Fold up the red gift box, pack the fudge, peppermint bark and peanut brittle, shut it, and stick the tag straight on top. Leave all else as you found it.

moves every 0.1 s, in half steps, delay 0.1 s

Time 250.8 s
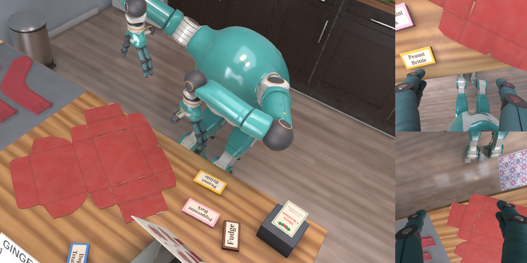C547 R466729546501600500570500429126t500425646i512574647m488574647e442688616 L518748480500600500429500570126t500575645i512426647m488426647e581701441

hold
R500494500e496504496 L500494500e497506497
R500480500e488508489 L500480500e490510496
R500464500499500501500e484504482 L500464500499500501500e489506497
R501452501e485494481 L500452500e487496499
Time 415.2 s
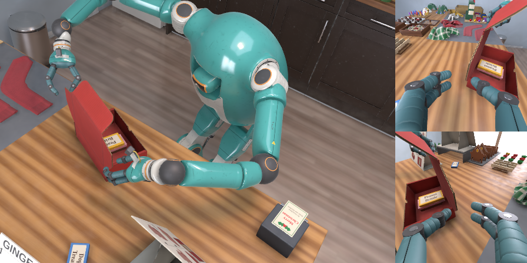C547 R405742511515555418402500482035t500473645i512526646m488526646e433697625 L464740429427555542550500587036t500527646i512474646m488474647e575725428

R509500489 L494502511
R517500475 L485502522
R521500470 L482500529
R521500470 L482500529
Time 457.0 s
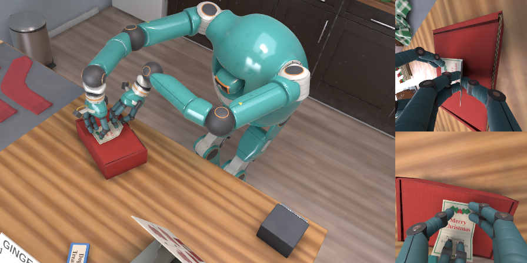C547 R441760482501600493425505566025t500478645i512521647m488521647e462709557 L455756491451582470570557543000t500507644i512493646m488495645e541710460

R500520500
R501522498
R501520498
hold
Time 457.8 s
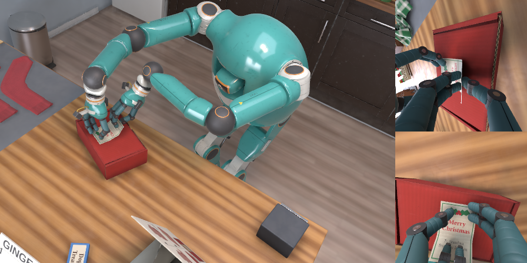C547 R440761482500600493425504566025t500478645i512521646m488520645e462710557 L455756491451582470570557542000t500508644i512493646m488495645e541710460

Rm500503503 Lt500502500i500498500m500498500
Lt500503500i500496500m500496500
Rm500503503 Lt500504500i500495500m500495500
Ri500501501 Lt500513501i500488501m500487501
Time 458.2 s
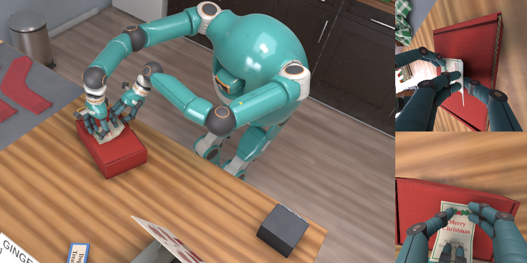C547 R441761482500600493425504566025t500478645i512521646m488520646e462710557 L455756491451582470570557542001t500510644i512491646m488493645e541710460

Lt500515501m500488501
Rm500504503 Lt500515501
Lt500511500
hold
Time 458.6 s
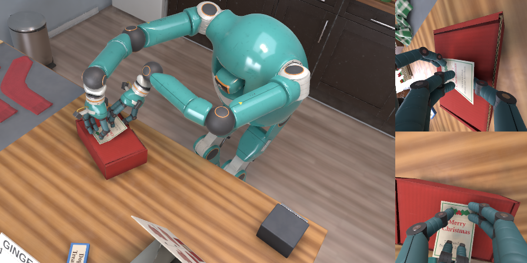C547 R441761482500600494425504566025t500478645i512521646m488520646e462710557 L455756491451582470570558542027t500524646i512480647m488481646e541710460

L509500505
Rm500505503 L519500512t500502500m500499500
L523500513t500497500
Ri500501501m500505503 L517502508t500494500e504508495
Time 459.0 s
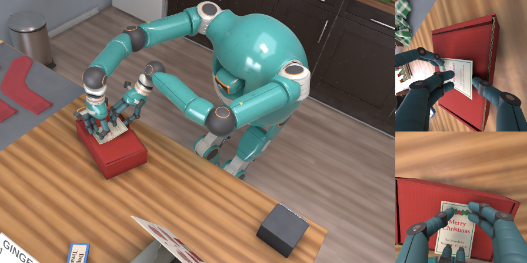C547 R441761482500600493425504566025t500478645i512521647m488521646e462710557 L458756492451582470570558542032t500529645i512480647m488480646e541710460

Re497504508 L508502503t500494500
L502502501
hold
Rm500505503
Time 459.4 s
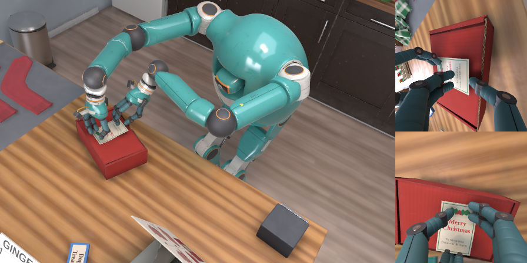C547 R441761482500600493425504566025t500478645i512521647m488521646e462709557 L460756494451582470570558542026t500523645i512480647m488479646e542711459

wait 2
L497502498
hold
Rm500506503
hold
Ri500501500
hold
L514492498t500508500i500491499m500491500
Ri500500499 L544472502t500517500i500483499m500483500
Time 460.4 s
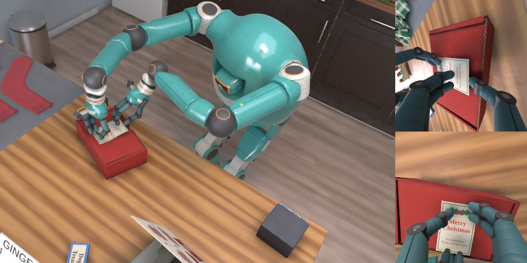C547 R441761482500600493425504566025t500478645i512521647m488521646e462709557 L460756493451582470570557542026t500522645i512479647m488479646e541711459

R502512501 L563458491501500498500i500484500
R502498504 L565458469502498494500i500489500
R516492515 L560462450506496489500
R541494532 L554468438508496486500
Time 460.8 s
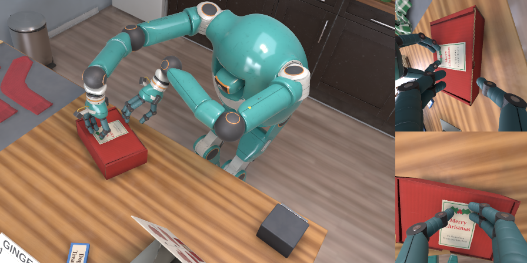C547 R441760482500600493425505566027t500478645i512521646m488524649e462709557 L473748490453583471571555544058t500538645i512463647m488463646e547707452

R544500535i500500501m500499499 L549470431508496486500
R524512519m500496498 L546472429508496486500
R505518504 L546474429510496485500
R498520499m500497498 L547476427510496485500
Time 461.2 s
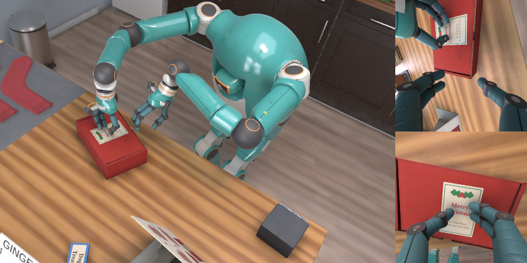C547 R448761487500600492425505566027t500478645i512521647m488524648e458711565 L484741475462589476575545549059t500539645i512462646m488463646e559703442

R501522498m500497499 L542478434508498486500
R502520497 L532482446506498489500
R504510498m500497500 L519490466503498492500
R506496499m500497501 L507496485
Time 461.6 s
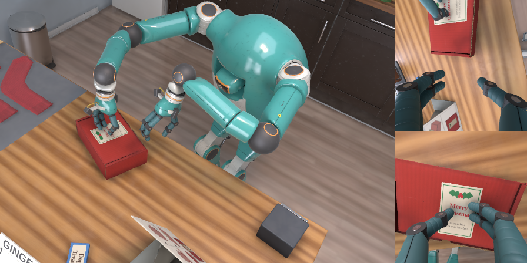C547 R448761487500600493425504566026t500478645i512521647m488522646e458712565 L492736463471594480577535553060t500539645i512462646m488463646e570700435

R518488509
R542490528m500499501e485494532
R544500532m500501500e486502534
R522512517
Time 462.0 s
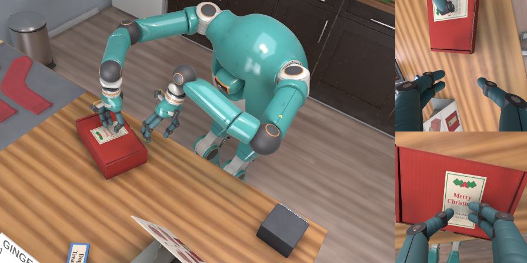C547 R454760491500600493425505566025t500478645i512521647m488520647e457711568 L493736462472594481577534553060t500539645i512462646m488463646e571699435

R506520502
R500520497
R501518498
R501518498
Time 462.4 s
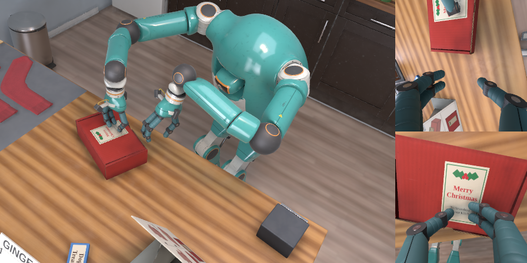C547 R455761492500600492425505566025t500478645i512521646m488520646e456712571 L493736462471594480577535553060t500539645i512462646m488463646e570699435

hold
hold
Rm500502502
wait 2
R499476502t500491500i500511501m500512502
R495438509t500485500i500519500m500521502
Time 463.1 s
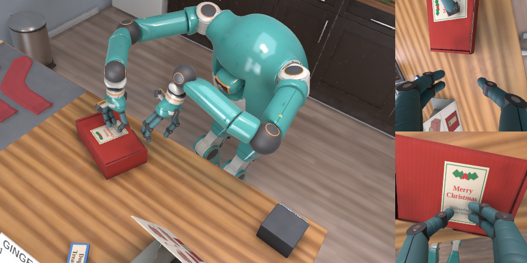C547 R455761492500600493425505566025t500478645i512521646m488520646e456713571 L493736462472594480577535553060t500539645i512462646m488463646e571699435

R482418532i500515500m500516500
R471432559i500507499m500507499
R462448574i500501500m500500499
R457460581e483474573
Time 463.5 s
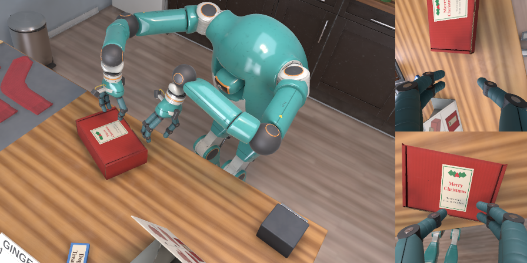C547 R452747499500600492425505566055t500464645i512536647m488537647e454706576 L493736462471594480577535553060t500539645i512462646m488463646e571699435

R456464582
R459464582
R467472568
R475480549
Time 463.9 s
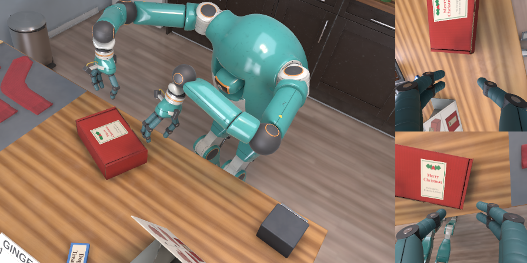C547 R442739516501600492425506566055t500463645i512536647m488536647e451702593 L493736462471594481577535553060t500539645i512462646m488463646e571699435

R485490526
hold
hold
R501500498
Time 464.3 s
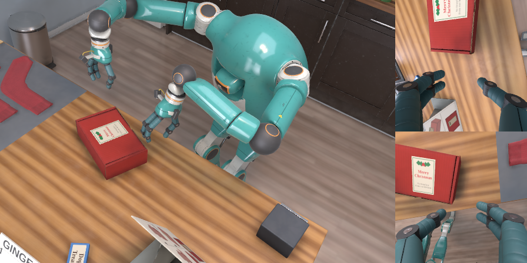C547 R438736523501600492425506566055t500463645i512536647m488536647e451700598 L493736462472594480577535553060t500539645i512462646m488463646e571699435

hold
hold
hold
hold
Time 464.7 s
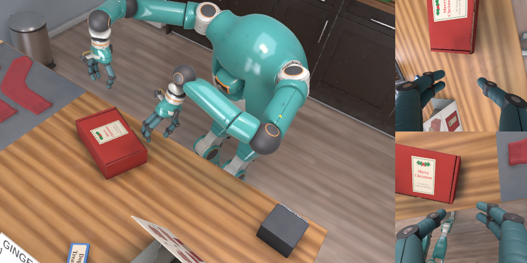C547 R439736523501600492425506566055t500463645i512536647m488536647e451700598 L493736462472594480577535553060t500539645i512462646m488463646e571699435

hold
hold
hold
hold
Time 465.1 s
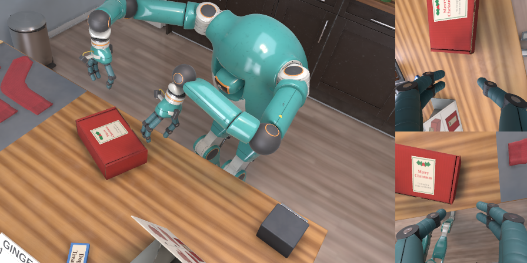C547 R439736523501600492425506566055t500463645i512536647m488536647e451700598 L493736462472594480577535553060t500539645i512462646m488463646e570699435

done
